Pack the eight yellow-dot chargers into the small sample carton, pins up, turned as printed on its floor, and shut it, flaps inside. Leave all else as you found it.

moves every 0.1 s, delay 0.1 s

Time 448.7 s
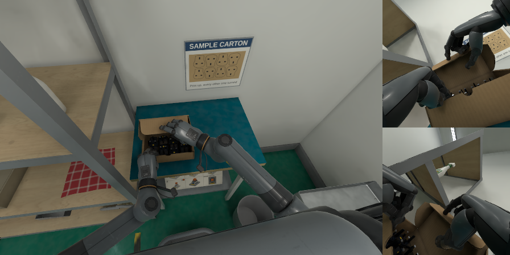C554 R477638345434553553443418510034t517512623i527580625m506544575r487539568e580621252 L462658331500561579526576441000t512444616i523463619m506452565r486457556e407616223 E488553

R499506495493503502500i500499500r500500499
R499505497
hold
hold
L497491496499500500500
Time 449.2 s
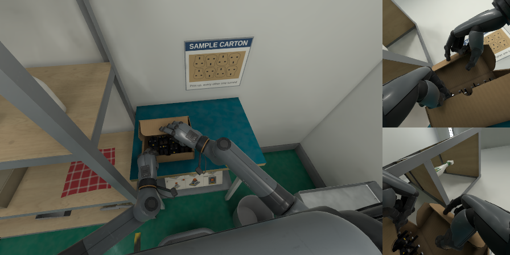C554 R477639344434554552445418517035t517512623i527581625m506544575r487540567e581620251 L462658331500561579526576441000t512443616i523463619m506452565r486457556e407616223 E488553

Rr500501500 L494473492498500500500
L492457490497499499500
L492450489495498498500t507496499i500505497r500500501
L494448494494497498500m500503500r500501502e494493486
Ri500497500 L497448502493496498500m500503501r500501503e499499496
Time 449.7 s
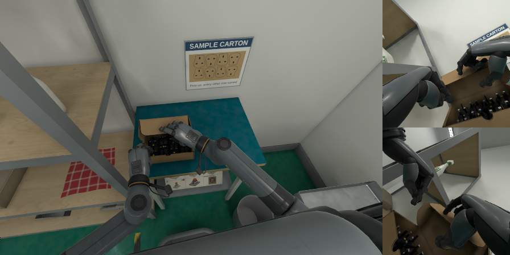C554 R477639344434554552445418517035t517512623i527582625m506544575r487541566e581620251 L458637327500568574529570435000t512446618i523463619m506453565r486457557e402611214 E488553

L498451514492496498500t509480488i499520485m500502499r500501501e506506510
L497458525491496498500r500500499e512511525
L497474536490496498500t507486493i499513490m500500498r500499498e515512538
Rr500499500 L496490545491496498500t506494498i500505496m500499498r500499498e516509545
L495500550492496498500t505502501i500497501r500499498e515505546
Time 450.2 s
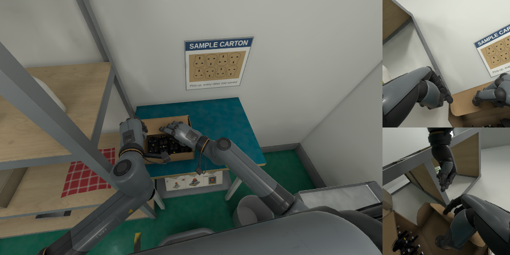C554 R477639343434554552445418517035t517512623i527581625m506544575r487541566e581620250 L457620341498579561537557427000t512446617i523465617m506453565r486457556e408616228 E488553

L494505548492497498500t504509505i501490505m500499498r500499498e514502543
Ri500497500 L494509542494497499500t503512506i501488505m500501498r500499499e512500536
R500501500r500500501 L496513533496498499500i501489504m500503500r500501502e509498527
L497518521m500504503r500502504
L498519509499500500500t502508503m500503504r500502504
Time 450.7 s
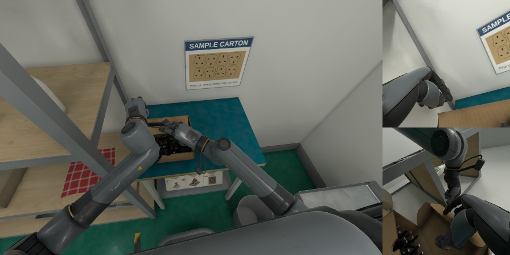C554 R477639343434554552445418517035t517512623i527581625m506544575r487540567e581620250 L455625360498585553541549423000t512450620i523460619m506454564r486458557e413616244 E488553

L500515496r500501503
R500502499499500500500 L501508488m500501503r500500502
R500505495496502501500 L502505485t501507503r500500502
R500508490493505503500 L502504485501499500500m500500503
R500511487491506504500 L502506483502499500500t500508503i501492504
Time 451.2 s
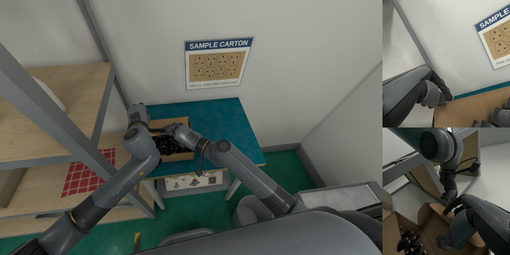C554 R477641342434556551447418520034t517512623i527581625m506544575r487540567e582620250 L455630356498585553541549423000t512450620i523459619m506456566r487458561e413617240 E488553

R500514486490507504500r500500499 L502507481502500500500
R501515487492506503500 L503509481502500500500t499508502e495500483
R501516488494505502500 L503511482502500500500
R501517489495504502500 L502513482t499508502
R501517490495503501500 L502513483501500500500t499508502i501493503
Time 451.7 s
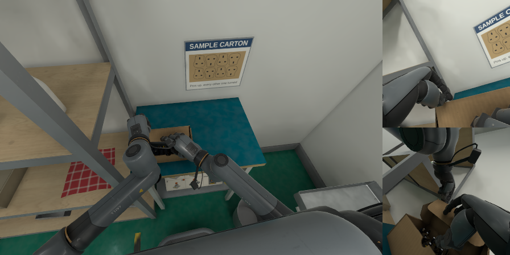C554 R477648334436558550455419537034t517512623i527580625m506544575r487540566e578621238 L457634346498583556541552425000t511450620i523458620m506455566r487459561e412618230 E488553

R501517493495503501500 L502513486502500500500t498508502
R501517494496503501500 L502514488502500500500m500501502
R501518495t502491501 L501514490502500500500
R499518497t502485502i500501500 L501513492
R498518498498500499500t502478503i500503500 L501512493501500500500
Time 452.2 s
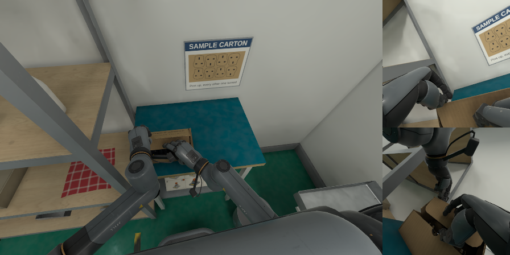C554 R478653331436559550458419542014t515530620i526577625m506544575r487540566e573622232 L457639340497581559541555427000t510452621i523454622m506456568r487459561e411618225 E488553

R497519499 L501512494502500500500
R497520500498500499500t502471505i501504500r500501501 L500513495
R496521500497500499500t501461504 L499514495501500500500
R496521500t506454504i500503500 L499513496501500500500
R496521501t502449504 L499513497501500500500
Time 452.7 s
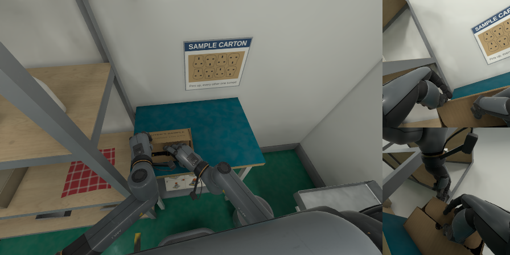C554 R478656330437560550457420542004t514542617i527581625m506544575r487539565e569622229 L457643337497578562541558429000t511451620i523453622m506456568r487459561e410618222 E488553

R495523502t508443503r500502503e496503505 L499512498501500500500
R495524502497499498500t504439502e499503508 L499511499501500499500
R496524503t509434500i500502500 L499510500
Rt506433499r500502503
Rt511433499r500502504
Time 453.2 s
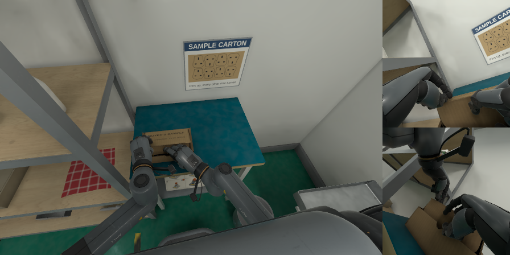C554 R478656329437559551457419541003t515543619i527580625m506544575r487539565e570622229 L457645336497577564541559431000t511450620i524453622m506456568r487459561e410618221 E488553

R497503504499500500500t508433498r500503504 L497503505i500498501
Rt512435498i500504500
R496502508t502479496r500501500
R499501504499500500500t494517502r500499498
Rt493524504r500498498 L502499499
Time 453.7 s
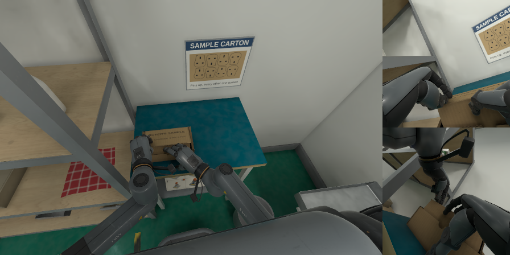C554 R479657328438559551457420541056t522490622i527581625m506544575r487542568e571621226 L458645335497577563541558430000t510454621i524453623m506456568r487459561e411617219 E488553

Rt494517502i500503501 L502500499i500498501
R500500501t497509501r500499499
Rt499508500i500500501 Lt500500499i500502499m500500501
Lt502487493i499516491
R500501501 Lt504475485i498527482m500500499r500500499
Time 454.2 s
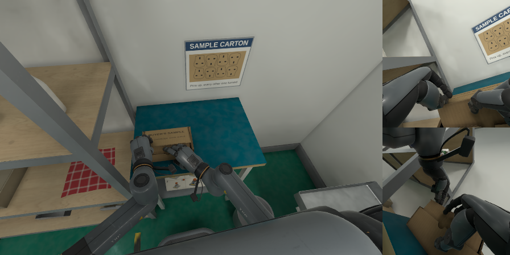C554 R479656328438560551457420541037t517510624i527582626m506544575r487540567e571621227 L458645336497577563541559430000t510453620i523455621m506456569r487459561e411618220 E488553

Ri500499499 Lt503480489i498520487m500500497r500500497
Lt502492497i500507496m500500497
Lt501502502i500495504m500499498r500499497
L499501499t500509504i501488507m500499498r500499497
R501500500 L499502499501500501500t500511505i501486507m500500497
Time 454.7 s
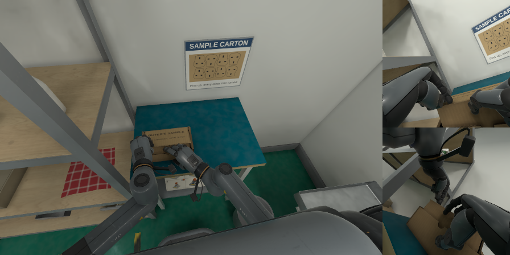C554 R478657328438560551457420541035t517512623i527581625m506544575r487540567e571621227 L458645335497577563541558430000t510449618i523463618m506453566r487458557e411618219 E488553

R503500498 L500503500502500501500i501487506m500502499r500499500
R504500497 L502505499502500500500m500503501r500501503
R505500497 L502506498502500500500t501502501i500498501
R504500497 L501507498t501498499i500504498m500501502r500501503
R504500498 L501506499501499500500t501497498i499506497m500500502
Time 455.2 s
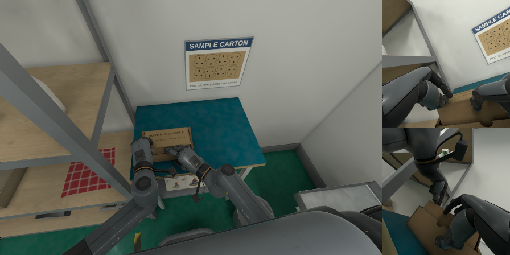C554 R481657327438560551457420541035t517512623i527581625m506544575r487540567e572621225 L458647335496575566541561432000t510453621i523453623m506456566r487458559e411618219 E488553

R503500498 L501507499502499500500t501499500i500503499m500500501
R504500498 L500507499t500506502i500496501m500500499r500500499
R504500498 L500507499501500500500i500496502m500500501r500500499
R504500498 L500507499501500500500r500500501
R503500498 L500507498501500500500t501496499i499506497m500501502
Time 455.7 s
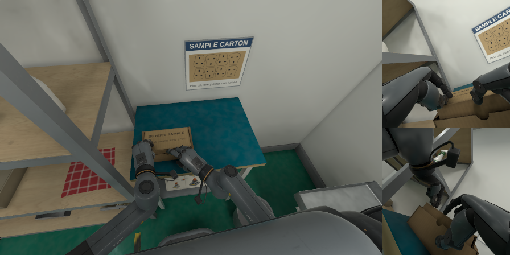C554 R483656326438560551457420541035t517512623i527581625m506544575r487540567e573620223 L458650334496573568541563434000t510454621i524452623m506456567r487458559e412618219 E488553

R503500498 L500506499501501500500t502490496i499512493
R504500498 L500506499502501500500t502490496i499512493m500500501
R504500498 L500507500t502494498i500506497m500500498r500500498
R504500498 L500507500501500500500t502502501i500500501m500500497
R504499498 L500506499501500500500t503504502i500498502m500501500r500500499
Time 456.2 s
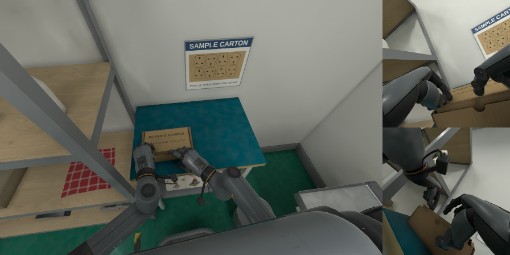C554 R485656325438560551457420541035t517512623i527581625m506544575r487540567e573619222 L458654334496572570541565435000t510451620i523458620m506455567r487458559e412618219 E488553

R504499497 L500506499t504503502m500501502r500501502
R505500497 L500506500501500500500t504501501i500498501m500501503r500501503
R506501497 L500505500t504500501i500500501
R505500498 L500505500501499500500t505499500i500501500
R503500499 L500504501t505498500i500503499m500500501
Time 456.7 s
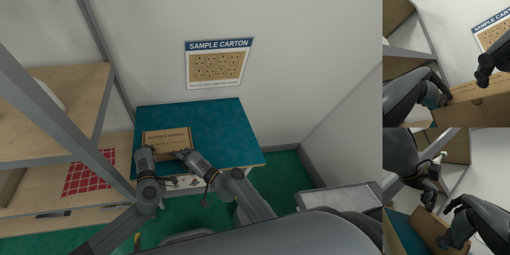C554 R487656323438560551457420541035t517512623i527581625m506544575r487540567e574618220 L458656334496571571541566437000t512452620i523456622m506456569r487459562e412618219 E488553

Lt505496499i500504498
R500500500 Li500505498
Lt505495498i499506497
R500500500 Lt506494498i500507497
Lt506497499i500506497
Lt505502501i500501500
R501500499 Lt505501501m500500501r500500501
Lm500500502
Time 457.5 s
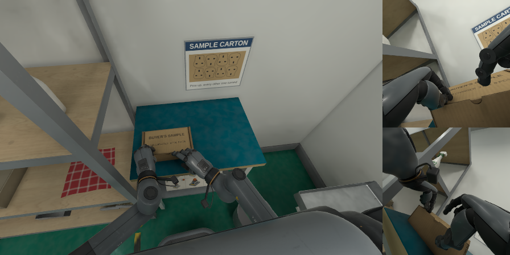C554 R488656323438560551457420541035t517512623i527581625m506544575r487540567e574618219 L458656334496570571541566437000t512452620i523457622m506456569r487459562e413618220 E488553

Lt505504503i500496502r500500502
Lm500500503r500500502
Lt505505503i501495502r500500502
R502499500 L500500500t504507502i500494502m500500502r500500502
R510495496e510495496 L501492501t503513503i501488503m500500502
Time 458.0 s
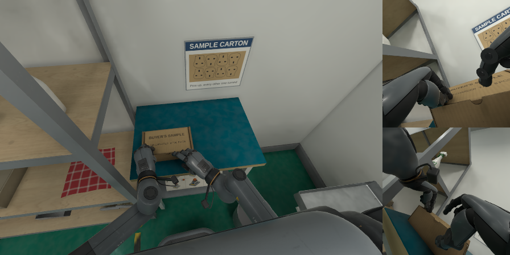C554 R488656323438560551457420541035t517512623i527581625m506544575r487540567e574618219 L458656334495570571541566437000t512452621i523454623m506456572r487459565e413618219 E488553

R520490493 L501483500t504523503i502479504m500500502r500500502
R529484493 L503474495t504526502i503472502m500500502
R533480495 L505470487t504521501i502476501
R534478497 L506471476i501484498e493494482
R533477500 L508475465i501494499
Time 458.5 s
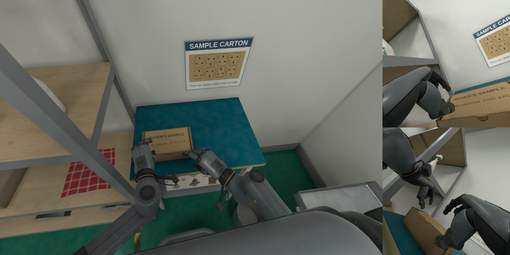C554 R503647320438560551457420542035t517512623i527581625m506544575r487540567e584611213 L460644328496570571541566437022t517480624i526427626m506456575r487459567e411617214 E488553

R530480501 L510483461i500499499
R525484501e514489495 L510489464
R514491501 L506495478
hold
hold
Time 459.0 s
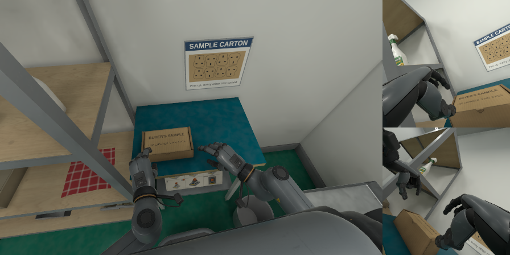C554 R513641320438560551457420542035t517512623i527581625m506544575r487540567e590606211 L463638314496570571541566437024t517482624i526426625m506456575r487459567e410614204 E488553

hold
hold
hold
R500500499 L501500499
R500500499 L500500499
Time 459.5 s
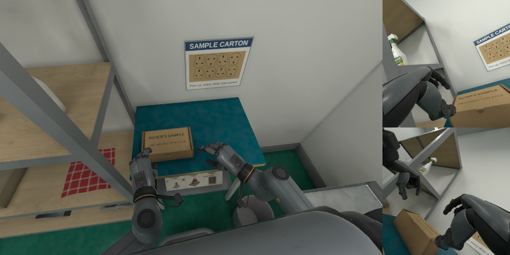C554 R513641320438560551457420542035t517512623i527581625m506544575r487540567e590606210 L464638314496570571541566437024t517482624i526426625m506456575r487459567e410614204 E488553

L500500499
hold
hold
hold
hold
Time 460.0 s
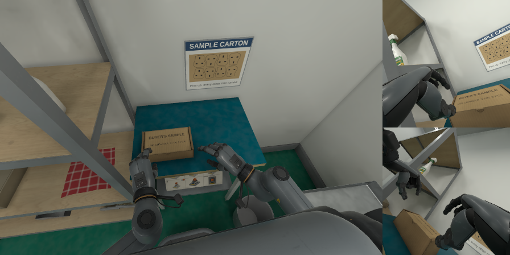C554 R513641320438560551457420542035t517512623i527581625m506544575r487540567e590606210 L464638314496570571541566437024t517482624i526426625m506456575r487459567e410614204 E488553

hold
hold
hold
hold
hold
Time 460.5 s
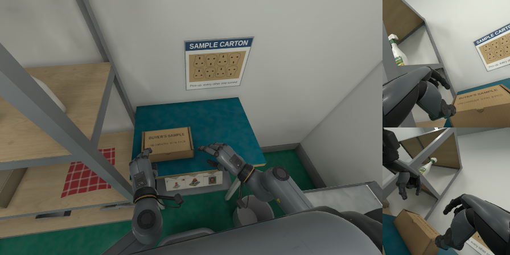C554 R513641320438560551457420542035t517512623i527581625m506544575r487540567e590606210 L464638314496570571541566437024t517482624i526426625m506456575r487459567e410614204 E488553

done
